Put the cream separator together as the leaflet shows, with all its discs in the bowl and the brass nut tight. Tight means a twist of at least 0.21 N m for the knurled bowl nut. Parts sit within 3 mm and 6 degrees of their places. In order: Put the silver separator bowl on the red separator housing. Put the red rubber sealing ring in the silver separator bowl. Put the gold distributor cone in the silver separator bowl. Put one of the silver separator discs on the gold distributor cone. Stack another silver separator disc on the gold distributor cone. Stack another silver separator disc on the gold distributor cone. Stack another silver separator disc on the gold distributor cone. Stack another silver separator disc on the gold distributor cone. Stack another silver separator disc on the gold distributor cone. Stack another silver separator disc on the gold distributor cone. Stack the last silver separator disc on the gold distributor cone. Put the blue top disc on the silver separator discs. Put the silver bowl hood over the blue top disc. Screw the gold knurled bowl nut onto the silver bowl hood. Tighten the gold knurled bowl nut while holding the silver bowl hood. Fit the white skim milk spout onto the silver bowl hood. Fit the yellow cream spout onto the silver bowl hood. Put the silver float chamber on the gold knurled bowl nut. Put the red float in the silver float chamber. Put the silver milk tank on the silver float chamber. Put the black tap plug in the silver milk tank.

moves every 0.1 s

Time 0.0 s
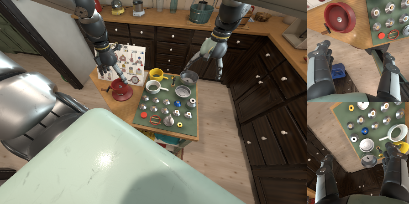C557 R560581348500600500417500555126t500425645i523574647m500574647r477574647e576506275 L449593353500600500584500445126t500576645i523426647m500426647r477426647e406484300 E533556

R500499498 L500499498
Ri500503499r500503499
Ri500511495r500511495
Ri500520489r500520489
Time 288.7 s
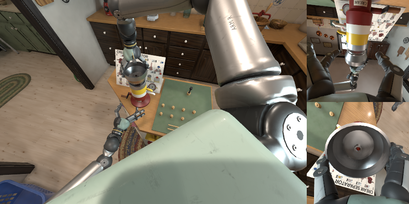C557 R473604375500600500406500467126t500419641i523578644m500582642r477579643e538514342 L461642330525500597403500525093t500556645i523398629m500446646r477397629e399621202 E471557

hold
R501498498
R502498498
hold
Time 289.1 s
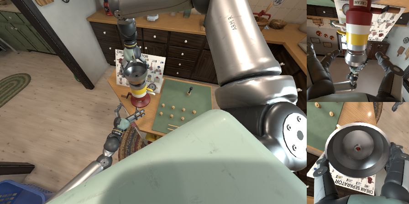C557 R474604375500600500406500467126t500419641i523578644m500582642r477579643e539514343 L461642330525500597403500525093t500556645i523398629m500446646r477397629e399621202 E471557

hold
hold
R500502499501500501500
R500506499502500501500
R501509498
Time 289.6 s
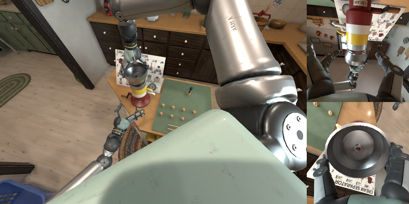C557 R474606375499600501406500467126t500419641i523578644m500582642r477579643e540515343 L461642330525500597403500525093t500556645i523398629m500446646r477397629e399621202 E471557

R501510498
R501509499
R501507499
R501503499i500486505m500481507
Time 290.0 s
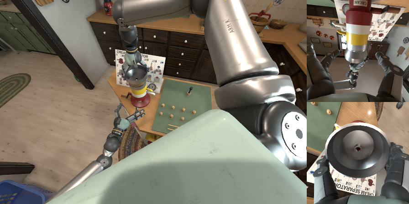C557 R474610375499600501406500467126t500419641i523578644m500582642r477579643e540517344 L461642330525500597403500525093t500556645i523398629m500446646r477397629e399621202 E471557

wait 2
R501499498t500512505i500493503m500491504r500495502
Rt500501500i500501500m500501500r500501500
Rt500500499
R501499499t500500499i500501499m500501499r500501499
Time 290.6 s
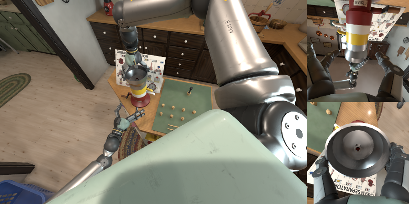C557 R474611375499600501406499467126t500417639i523580643m500584641r477581643e540518344 L461642330525500597403500525093t500556645i523398629m500446646r477397629e399621202 E471557

Rr500500499
Rt500499500i500501499m500501499r500501499
Rt500495497i500505496m500505496r500506496
Rt500490494i500510494m500508494r500509494
Rt500490493i500511493m500508494r500510493
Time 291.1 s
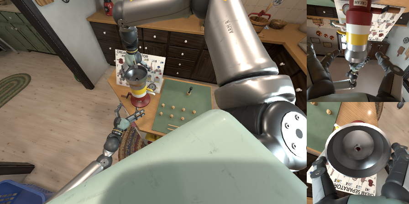C557 R474611375499600501406500467126t500411636i523587638m500590636r477587638e540518344 L461642330525500597403500525093t500556645i523398629m500446646r477397629e399621202 E471557

Rt500493495m500505497
hold
hold
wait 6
R500494499
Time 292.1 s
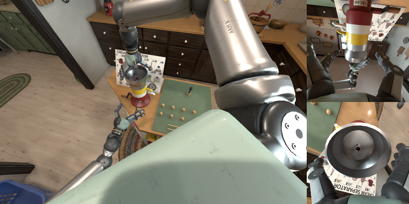C557 R474611375499600501406500467126t500406632i523592635m500593634r477592634e540518344 L461642330525500597403500525093t500556645i523398629m500446646r477397629e399621202 E471557

R500485499
R500480499499500500500
R501479498499500499500
R501484498499500499500
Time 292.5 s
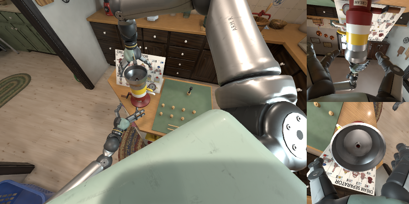C557 R474604375500600500406500467126t500406632i523592635m500593634r477592634e539514343 L461642330525500597403500525093t500556645i523398629m500446646r477397629e399621202 E471557

R500492499
hold
hold
R501499499
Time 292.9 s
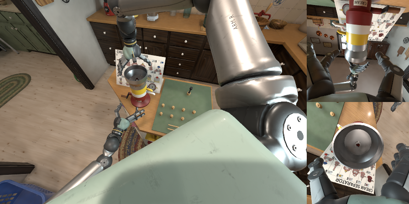C557 R474602375500600500406500467126t500406632i523592635m500593634r477592634e539513342 L461642330525500597403500525093t500556645i523398629m500446646r477397629e399621202 E471557

Rt500501501i500501499m500499501r500501500
Rt500505504i500504498m500494504r500503499
Rt500512509i500507497m500488508r500503499
Rt500516511i500508496m500484510r500504498
Rt500515509i500503499m500486508r500507496
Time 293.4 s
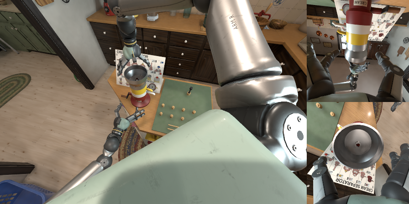C557 R474602375500600500406500467126t500414639i523600631m500583642r477596633e539513342 L461642330525500597403500525093t500556645i523398629m500446646r477397629e399621202 E471557

Rt500510506i500502499m500491505
Ri500502499
hold
hold
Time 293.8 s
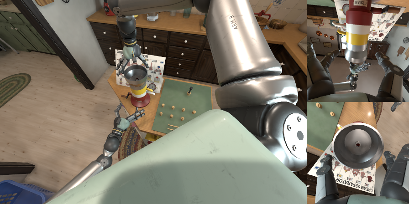C557 R474602375500600500406500467126t500423645i523602630m500574646r477602629e539513342 L461642330525500597403500525093t500556645i523398629m500446646r477397629e399621202 E471557

R509496500t500504500m500496500e504495498
R520493501t500507500m500492500e513488496
R534494502t500510500m500490500e525487497
R544497503t500511500m500490500e535492499
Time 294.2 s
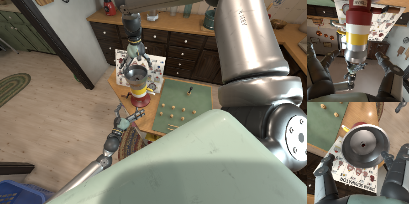C557 R482600376500600500406500467117t500431645i523601630m500566647r477602629e546509341 L461642330525500597403500525093t500556645i523398629m500446646r477397629e399621202 E471557

R551498504t500509500m500490500
R553499505t500508500m500490500
R553499505t500506500m500489500
R553500505t500506499m500489500
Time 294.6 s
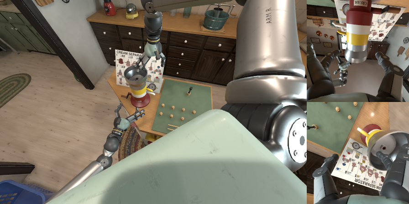C557 R504600378500600500406500467094t500441646i523601630m500553647r477602629e566509340 L461642330525500597403500525093t500556645i523398629m500446646r477397629e399621202 E471557

R552502504t500507499m500489500e537504492
R552506504t500508499m500489500e536506491
R548515503t500508500m500489500e534515494
R545523504t500509500m500488500e531521496
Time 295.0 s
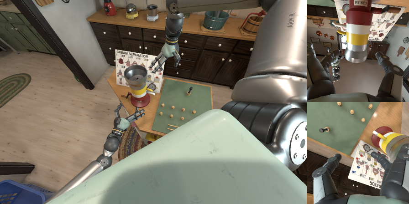C557 R526603380500600500406500467073t500449645i523601630m500540647r477602629e583513336 L461642330525500597403500525093t500556645i523398629m500446646r477397629e399621203 E471557

R543530504t500509500m500488500e527522496
R540533504t500509500m500495500e525521495
R538533502t500509500m500495500e523523495
R539533502t500509500m500496500e523528495
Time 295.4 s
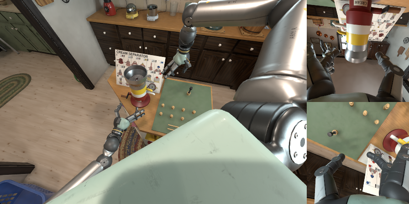C557 R544618382500600500406500467054t500459645i523601630m500530647r477602629e595523334 L461642330525500597403500525093t500556645i523398629m500446646r477397629e398621202 E471557

R539534503t500511500e522529494
R539534503t500504500e520528493
R539533503t500506499i500500499m500489497r500498502e518526492
R538533503t500501500i500501499m500500499r500501500e517526491
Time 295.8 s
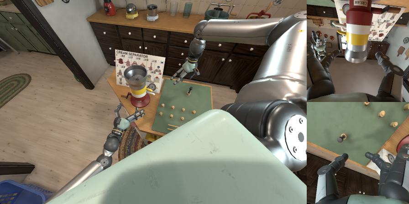C557 R562633384500600499406500467040t500466645i523601631m500524646r477602630e604536330 L461642330525500597403500525093t500556645i523398629m500446646r477397629e398621202 E471557

R536532502t500504500i500502498m500502500e512524493
R535529502t500504500e511520493
R527523502i500504496e508516495
R519516500
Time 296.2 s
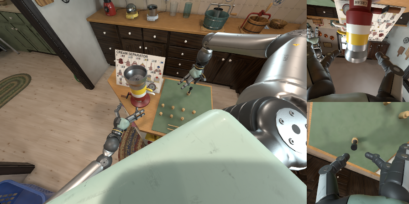C557 R576646385500600499406500467038t500470645i523600632m500526646r477602630e609545327 L460642330525500597403500525093t500556645i523398629m500446646r477397629e398621202 E471557

R509507500
hold
hold
hold
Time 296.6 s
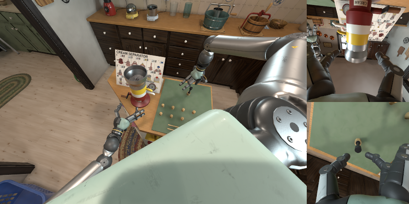C557 R579648386500600500406500467037t500471645i523600631m500526646r477601630e610546327 L460642330525500597403500525093t500556645i523398629m500446646r477397629e398621202 E471557

hold
hold
R499498498
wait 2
R499499499
hold
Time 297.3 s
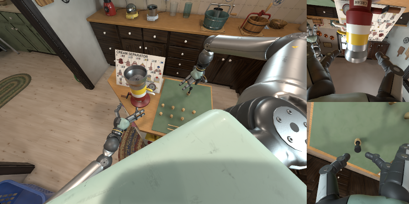C557 R579648386500600500406500467037t500471645i523600631m500526646r477601630e610546327 L461642330525500597403500525093t500556645i523398629m500446646r477397629e398621202 E471557

R500505499
R500515499
R499522499
R499523499
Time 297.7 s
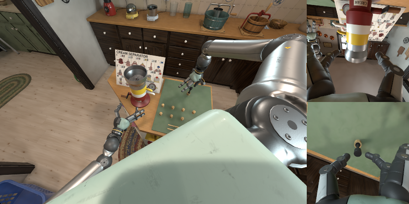C557 R579656386501600500406500467037t500471645i523600631m500526646r477601630e608547328 L461642330525500597403500525093t500556645i523398629m500446646r477397629e398621202 E471557

R499517498e496510504
hold
R500500498
hold
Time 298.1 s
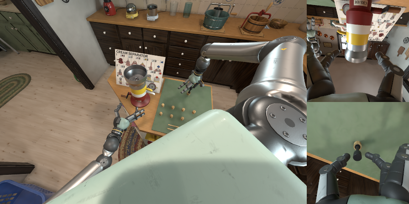C557 R579658386500600500406500467037t500471645i523600631m500526646r477601630e607549329 L461641330525500597403500525093t500556645i523398629m500446646r477397629e398620202 E471557

hold
Rt500503500i500503498m500497500
Rt500505500m500496500
hold
Rt500505500m500496500
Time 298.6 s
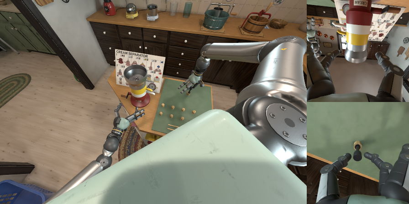C557 R579658386500600500406500467031t500475645i523602630m500523646r477601630e607549329 L461641330525500597403500525093t500556645i523398629m500446646r477397629e398620202 E471557

Rt500505500m500496500
Rt500505500m500496500
Rt500505500m500496500
Rt500505500m500496500
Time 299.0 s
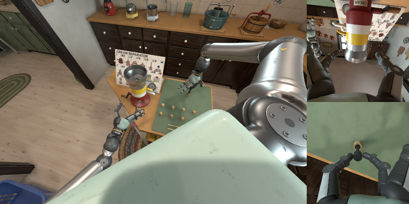C557 R579658386500600500406500467021t500480645i523603629m500519646r477601630e607549329 L461641330525500597403500525093t500556645i523398629m500446646r477397629e398620202 E471557

Rt500505500m500496500
Rt500502499m500496499r500501499
Rt500507497i500495504m500487495r500498501
Rt500512495i500494505m500479491r500495504
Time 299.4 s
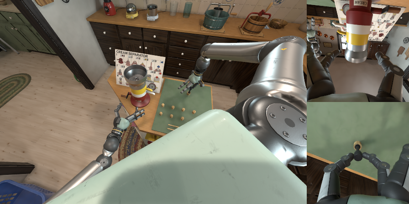C557 R579658386500600500406500467018t500482645i523601630m500517646r477600631e607549329 L461641330525500597403500525093t500556645i523398629m500446646r477397629e398620202 E471557

Rt500514494i500494505m500479490r500493505
Rt500515494i500494505m500479491r500495504
Ri500494505r500497502
Ri500493505r500499501
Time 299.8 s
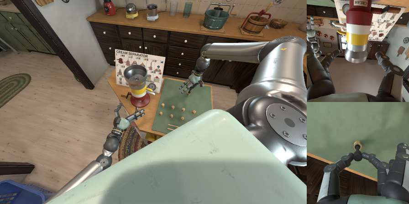C557 R579658386500600500406500467016t500482644i523594636m500516646r477591639e607549329 L461641330525500597403500525093t500556645i523398629m500446646r477397629e398620202 E471557

Ri500493504r500499501
R499493499i500495503r500498501
R499484499i500494503r500499501
R495473498i500493504
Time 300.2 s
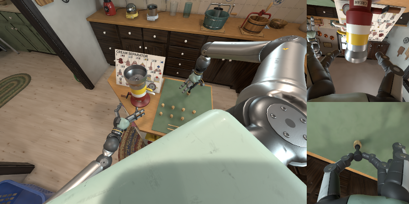C557 R578656386500600500406500467016t500483644i523587641m500516646r477587642e608548328 L461641330525500597403500525093t500556645i523398629m500446646r477397629e398620202 E471557

R486464497
R475460496i500495502
R466461495
R460462495
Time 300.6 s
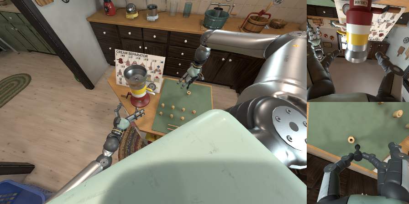C557 R569640385500600500406500467016t500483644i523579644m500516646r477588641e608545328 L460641330525500597403500525093t500556645i523398629m500446646r477397629e398620202 E471557

R458462494i500498501r500501499e483482513
R459462493e481476513
R459461494e478473513
R459462493e473469513
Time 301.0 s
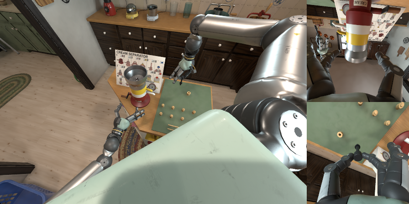C557 R550624383500600500406500467016t500483644i523577645m500516646r477585643e601536333 L461642330525500597403500525093t500556645i523398629m500446646r477397629e398621202 E471557

R459462494e473466510
R459461494e469465509
R460462494e468464506
R459462494e466467505
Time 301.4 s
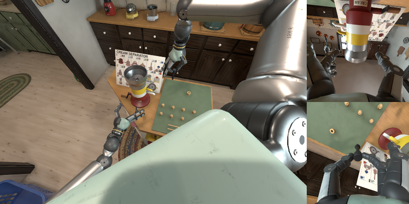C557 R533607381500600500406500467016t500483644i523577645m500516646r477584643e589520336 L461642330525500597403500525093t500556645i523398629m500446646r477397629e399621202 E471557

R458463494e464468503
R458464494e463469501
R458464494e461468497
R456466493e459473497
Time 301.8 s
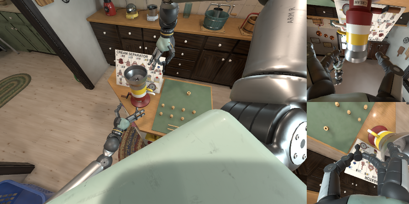C557 R514592379500600500406500467016t500483644i523577645m500516646r477584643e573507336 L461642330525500597403500525093t500556645i523398629m500446646r477397629e399621202 E471557

R454469493e455475495
R451478493e453480495
R448489493e451490498
R446497493e450499501
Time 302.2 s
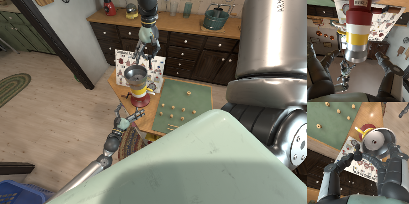C557 R493582377500600500406500467016t500483644i523577645m500516646r477584643e554498335 L461642330525500597403500525093t500556645i523398629m500446646r477397629e399621203 E471557

R446501493e449504501
R455510494
R472525495
R488532497
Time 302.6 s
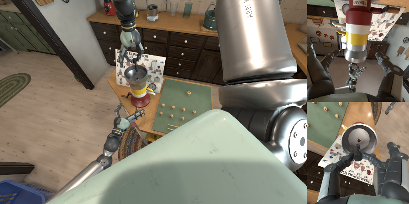C557 R474588375501600500406500467016t500483644i523577645m500516646r477584643e538501336 L461642330525500597403500525093t500556645i523398629m500446646r477397629e400621203 E471557

R498529499
R502518499
R502507498
R500500499
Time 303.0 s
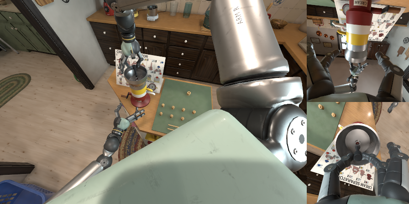C557 R473596374500600500406500467016t500483644i523577645m500516646r477584643e537506338 L461642330525500597403500525093t500556645i523398629m500446646r477397629e399621202 E471557

R500499499
hold
hold
hold
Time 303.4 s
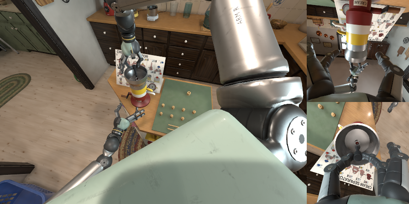C557 R473597375500600500406500467016t500483644i523577645m500516646r477584643e537506339 L461642330525500597403500525093t500556645i523398629m500446646r477397629e399621202 E471557

R502500499
R502500499
R502499499
hold
hold
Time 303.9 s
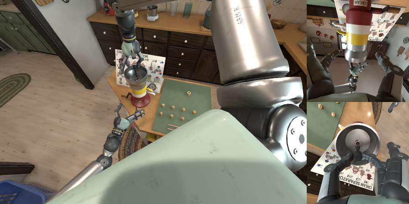C557 R474597375500600500406500467016t500483644i523577645m500516646r477584643e538506339 L461642330525500597403500525093t500556645i523398629m500446646r477397629e399621202 E471557

R501501499501500502500
R502504498502500503500
R503511498502500503500
R502518499
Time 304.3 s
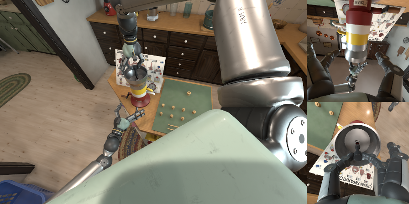C557 R474599375497600502406498467016t500483644i523577645m500516646r477584643e541508340 L461642330525500597403500525093t500556645i523398629m500446646r477397629e399621202 E471557

R500518499
R500512499e495505502
R500506499
R501501498500500500500
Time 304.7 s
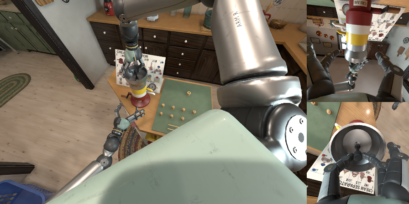C557 R474605375497600502406497467016t500483644i523577645m500516646r477584643e541510341 L461642330525500597403500525093t500556645i523398629m500446646r477397629e399621202 E471557

R501499498
hold
hold
hold
hold
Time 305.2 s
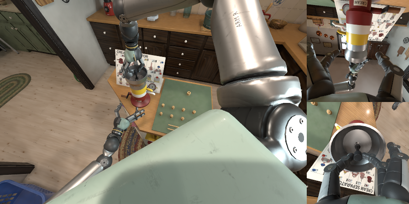C557 R474605375497600502406497467016t500483644i523577645m500516646r477584643e541510341 L461642330525500597403500525093t500556645i523398629m500446646r477397629e399621202 E471557

R500499498
hold
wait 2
Rt500507497m500489496r500502499
Rt500499500m500499500r500501500
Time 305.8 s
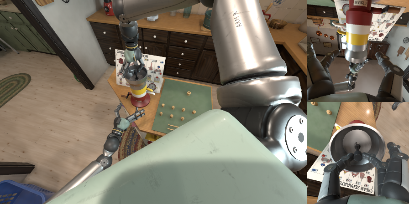C557 R474605375497600502406497467017t500482644i523577645m500517646r477584643e541510341 L461642330525500597403500525093t500556645i523398629m500446646r477397629e399621202 E471557

Rm500501500
hold
Rt500499500r500499500
Rt500498500i500502499m500501500r500501500
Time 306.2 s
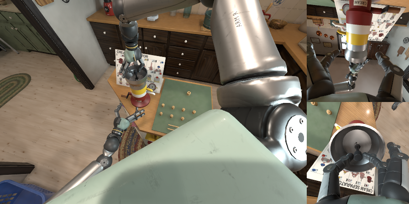C557 R474605375497600502406497467020t500480645i523577645m500518646r477584643e541510341 L461642330525500597403500525093t500556645i523398629m500446646r477397629e399621202 E471557

Rt500494500i500506497m500505500r500503498
Rt500490500i500514492m500510500r500511493
Rt500489500i500514492m500510500r500511492
Rt500493500i500513491r500512491
